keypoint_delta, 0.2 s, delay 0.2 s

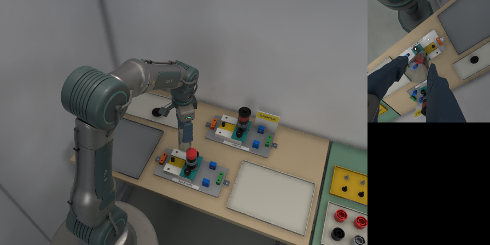R -22 1004 748, -1 100 0, -29 0 96, 47. Base. Camera 1261, -2 79 61, 100 2 0

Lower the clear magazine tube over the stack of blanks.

R521516493504499511499500488 B500500500
